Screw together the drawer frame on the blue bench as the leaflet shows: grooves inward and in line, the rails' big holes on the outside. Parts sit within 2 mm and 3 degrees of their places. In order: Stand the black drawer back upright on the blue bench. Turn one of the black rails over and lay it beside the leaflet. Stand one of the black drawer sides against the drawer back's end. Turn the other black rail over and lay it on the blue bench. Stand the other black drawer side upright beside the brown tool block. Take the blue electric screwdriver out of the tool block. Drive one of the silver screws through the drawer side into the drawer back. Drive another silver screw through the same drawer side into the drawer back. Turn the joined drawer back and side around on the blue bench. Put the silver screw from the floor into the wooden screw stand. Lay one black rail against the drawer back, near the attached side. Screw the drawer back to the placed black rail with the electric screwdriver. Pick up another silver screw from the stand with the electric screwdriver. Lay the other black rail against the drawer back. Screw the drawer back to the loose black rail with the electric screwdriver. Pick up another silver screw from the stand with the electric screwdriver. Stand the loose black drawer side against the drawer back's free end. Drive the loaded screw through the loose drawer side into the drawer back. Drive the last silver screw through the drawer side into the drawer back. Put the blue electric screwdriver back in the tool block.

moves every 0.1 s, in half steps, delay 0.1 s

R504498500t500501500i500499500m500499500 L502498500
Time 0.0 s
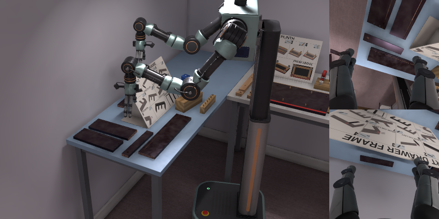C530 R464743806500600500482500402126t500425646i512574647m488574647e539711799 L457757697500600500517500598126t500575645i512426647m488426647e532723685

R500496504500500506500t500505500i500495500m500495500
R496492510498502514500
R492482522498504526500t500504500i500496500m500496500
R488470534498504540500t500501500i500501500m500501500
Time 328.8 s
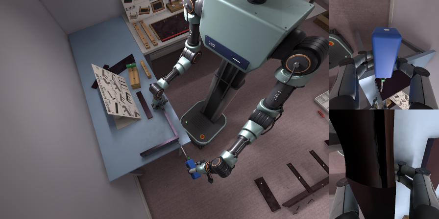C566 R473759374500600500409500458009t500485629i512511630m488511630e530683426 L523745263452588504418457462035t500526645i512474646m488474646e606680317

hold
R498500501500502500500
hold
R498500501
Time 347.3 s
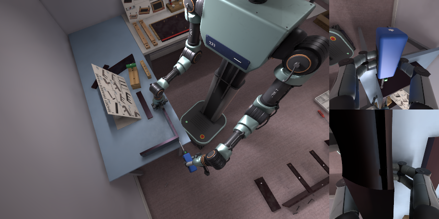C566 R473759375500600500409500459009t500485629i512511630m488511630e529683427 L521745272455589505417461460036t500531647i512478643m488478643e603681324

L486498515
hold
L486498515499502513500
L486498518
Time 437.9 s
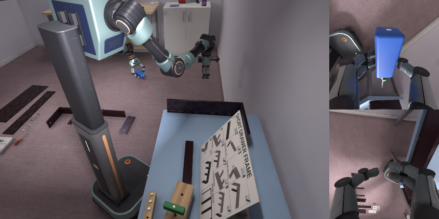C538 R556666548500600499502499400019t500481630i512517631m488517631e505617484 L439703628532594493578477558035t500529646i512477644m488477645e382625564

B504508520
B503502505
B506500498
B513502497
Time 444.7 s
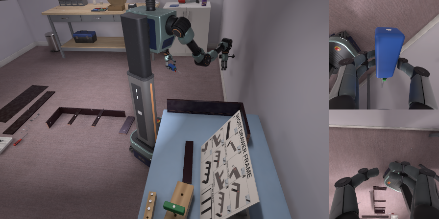C538 R620717663500600499494499400019t500481630i512518631m488518631e564666607 L510754752532594491583477552035t500529646i512477644m488477645e446673696

R498540499e501540503 L499538497e503540503
R498538499e501540503 L498538499e503540503
R498540499e501542503 L500538500e503540503
R499542497e501542503 L500538500e503542503
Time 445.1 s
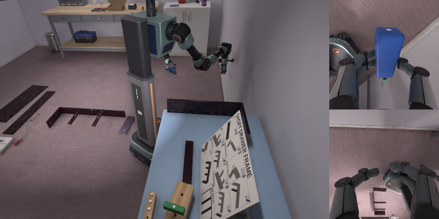C538 R620725663500600499494499400019t500481630i512518631m488518631e564675607 L510761752532594491583477552035t500529646i512477644m488477645e446682696

R499544497e501542503 L498540499e503542503
R499538497e501540503 L499536497e502542501
R498538499e501540503 L498538499e501540503
R498540499e501542503 L498540499e501542503
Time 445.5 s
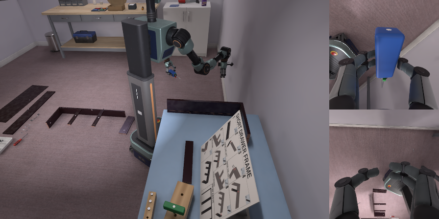C538 R620735663500600499494499400019t500481630i512518631m488518631e564684607 L510771752532594491583477552035t500529646i512477644m488477645e446691696

R498542499e501542503 L498538499e501542503
R498540499e501542503 L498536499e502542501
R499538497e501540503 L499538497e502542501
R499540497e501542503 L499540497e504542501
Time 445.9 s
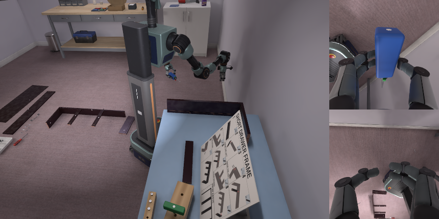C538 R620744663500600499494499400019t500481630i512518631m488518631e564693608 L510780752532594491583477552035t500529646i512477644m488477645e446700696

R499540497e501540503 L501540498e503540503
R498540499e501540503 L498536499e501540503
R498532499e501540503 L498528499e500542500
R498524499e503538503 L498522499e498540499
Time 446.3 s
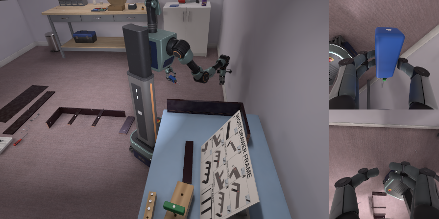C538 R620753663500600499494499400019t500481630i512518631m488518631e564702607 L510789752532594491583477552035t500529646i512477644m488477645e446709696

R499516497e503526503 L498516499e500528500
R501510498e501512503 L498508499e501514503
hold
hold
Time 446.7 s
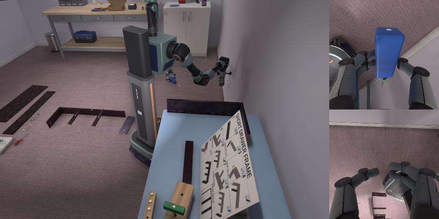C538 R620756663500600499494499400019t500481630i512518631m488518631e564708607 L510792752532594491583477552035t500529646i512477644m488477645e445715695

hold
hold
L501498498
R498504499 L501502498
R498510499e499510502 L498508499e501510503
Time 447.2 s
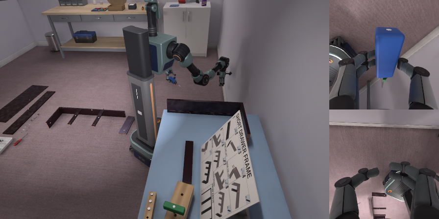C538 R620756663500600499494499400019t500481630i512518631m488518631e564708608 L510792752532594491583477552035t500529646i512477644m488477645e445715695

R498518499e501520503 L498514499e501520503
R499524497e501528503 L498522499e500528500
R499530497e501532503 L498528499e502532501
R499536497e501538503 L499536497e501538503
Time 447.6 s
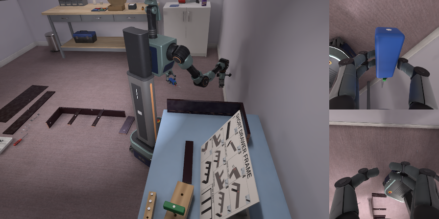C538 R620760663500600499494499400019t500481630i512518631m488518631e564711608 L510796752532594491583477552035t500529646i512477644m488477645e446719695

R498544499e499542502 L498542499e503542503
R498550499e499544502 L500548500e505542504
R498554499e499544504 L500552500e505542504
R498546499e501542503 L501544498e504542501
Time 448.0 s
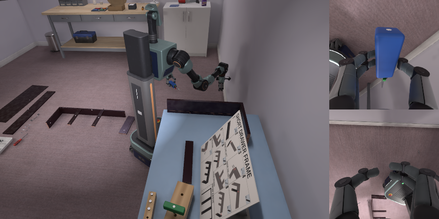C538 R620771663500600499494499400019t500481630i512518631m488518631e564720608 L510807752532594491583477552035t500529646i512477644m488477645e446727696

R498538499e501542503 L498538499e502542501
R499540497e501542503 L498538499e501542503
R499544497e501542503 L498542499e501542503
R501540498e501542503 L500536500e502542501
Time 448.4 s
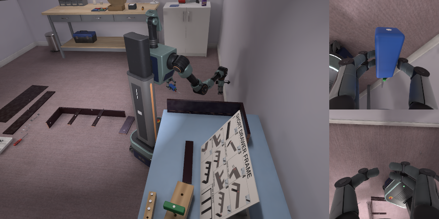C538 R620781663500600499494499400019t500481630i512518631m488518631e564729608 L509817752532594491583477552035t500529646i512477644m488477645e446736696

R500540500e501542503 L500536500e502542501
R498540499e501542503 L498540499e501542503
R498542499e499542502 L498542499e501542503
R498538499e501542503 L500536500e502542501
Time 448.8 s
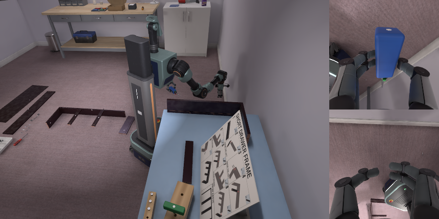C538 R620790663500600499494499400019t500481630i512518631m488518631e564738608 L510826752532594491583477552035t500529646i512477644m488477645e446745696

R498540499e501542503 L500538500e502542501
R498540499e501542503 L498538499e502542501
R501540498e501542503 L498538499e502542501
R501542498e501542503 L500540500e502542501
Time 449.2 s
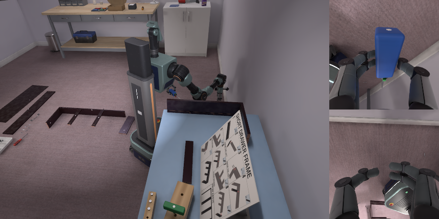C538 R620799663500600499494499400019t500481630i512518631m488518631e564747608 L510835752532594491583477552035t500529646i512477644m488477645e446754696

R501540498e501542503 L500540500e502542501
R498544499e499544502 L501542498e502544501
R498542499e499544502 L500538500e500544500
R498544499e499544502 L498542499e502544501
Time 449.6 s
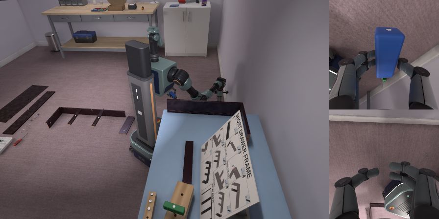C538 R620808663500600499494499400019t500481630i512518631m488518631e564756608 L510844752532594491583477552035t500529646i512477644m488477645e446763696

R498540499e501542503 L498538499e499542502
R498542499e501542503 L498540499e502542501
R500540500e501542503 L500538500e500544500
R501542498e501544503 L500540500e502544501
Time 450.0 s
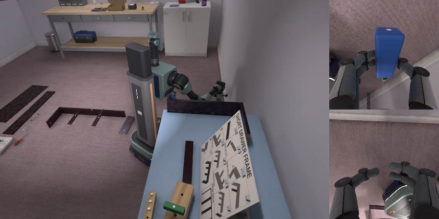C538 R620817663500600499494499400019t500481630i512518631m488518631e564766608 L510853752532594491583477552035t500529646i512477644m488477645e446773696

R501540498e502542501 L500538500e500544500
R499544497e499544502 L498542499e502544501
R498542499e499542502 L498540499e502542501
R498540499e499542502 L498538499e502542501
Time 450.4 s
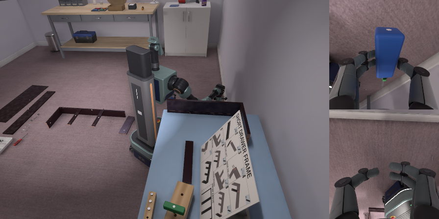C538 R620826663500600499494499400019t500481630i512518631m488518631e564775608 L510862752532594491583477552035t500529646i512477644m488477645e446782696

R500538500e501540503 L500536500e502542501
R500542500e501542503 L500540500e502544501
R500540500e501542503 L500540500e502542501
R498540499e499542502 L500540500e502542501
